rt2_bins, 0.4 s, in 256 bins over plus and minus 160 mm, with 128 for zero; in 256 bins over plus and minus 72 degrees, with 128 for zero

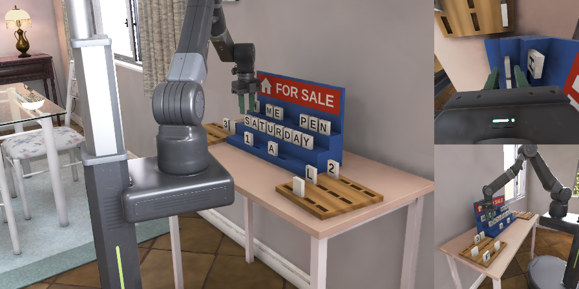R 434 460 919, 0 0 -100, 97 25 0, 34. Base. Camera -203 -1191 1391, 28 90 -33, 95 -31 -5

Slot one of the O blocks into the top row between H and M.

0 97 179 131 128 128 128 176 128 128 128
